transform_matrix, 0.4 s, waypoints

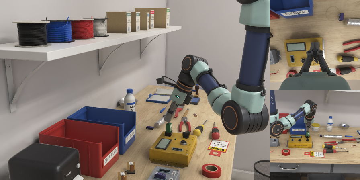R 291 -244 116, 40 0 -92, -2 -100 -1, 0. Base. Camera 11 815 517, 36 -90 -26, -93 -37 0
matrix: 0.916 -0.023 0.400 0.291 -0.025 -1.000 -0.001 -0.244 0.400 -0.009 -0.917 0.116; gripper: 0.000
base: 0.000 0.000 0.000

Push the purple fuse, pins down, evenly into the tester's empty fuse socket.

matrix: 0.833 -0.505 0.225 0.336 -0.501 -0.862 -0.078 -0.282 0.233 -0.048 -0.971 0.109; gripper: 0.040
base: 0.000 -0.001 0.000
